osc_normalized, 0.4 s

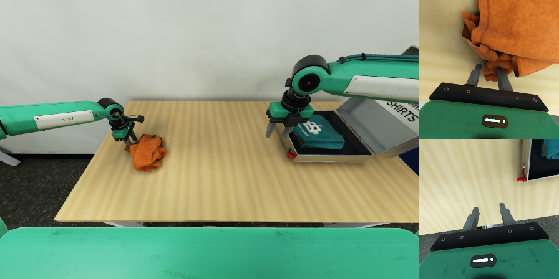R 464 -236 214, 0 0 -100, -1 -100 0, 48. L 572 389 29, 0 0 -100, -100 0 0, 38. Base. Head 0 50. Camera 132 1 581, 64 0 -77, 0 -100 0

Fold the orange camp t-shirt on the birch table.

[0.000, 0.000, 0.000, 0.000, 0.000, 0.000, 0.12, -0.001, 0.002, -0.023, 0.000, 0.000, 0.000, 0.30, 0.000, 0.000, 0.000, 0.000, 0.000]
